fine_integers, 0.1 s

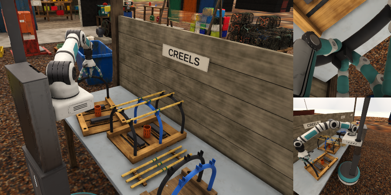R 517 571 280, -1 1 -100, 29 96 1, 13, tips 0 -15 144, 89 -29 145, 6 13 144, -7 13 145, -89 -29 145. Base. Camera -328 -1001 967, 62 64 -45, 73 -68 3
51651,57069,28000,-4660,-30970,-171,1321,0,-1478,14406,8926,-2913,14531,645,1292,14434,-696,1283,14456,-8879,-2907,14460,0,0,0

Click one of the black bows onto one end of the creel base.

51632,57064,28212,-4667,-30970,-171,0,0,-529,13757,8917,-2911,14538,192,490,13933,-242,531,13955,-8885,-2918,14452,-11,-3,-1
